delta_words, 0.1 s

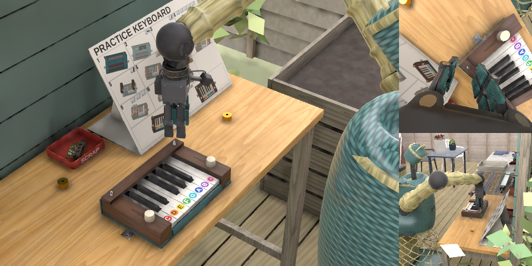R -55 936 1256, -1 100 0, -14 0 -99, 42. Camera 1049, 0 61 79, 100 0 0

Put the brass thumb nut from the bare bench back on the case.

R right 21 down 1 away 27 ccw 25
